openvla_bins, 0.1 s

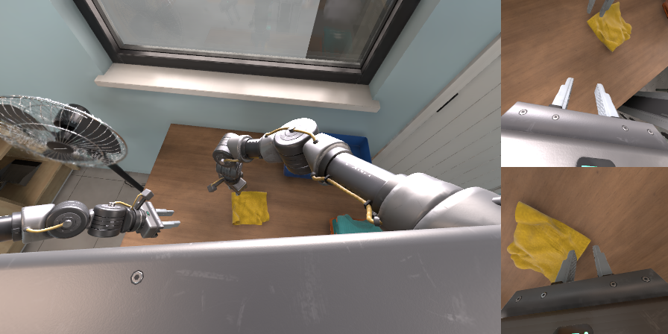R -68 97 858, 0 48 88, -74 -59 33, 32. L -273 181 708, 51 19 84, 62 60 -51, 41. Base. Camera 854, 0 -48 -88

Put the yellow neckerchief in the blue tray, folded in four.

130 129 127 128 128 128 73 128 129 128 128 128 128 96 129 128 129
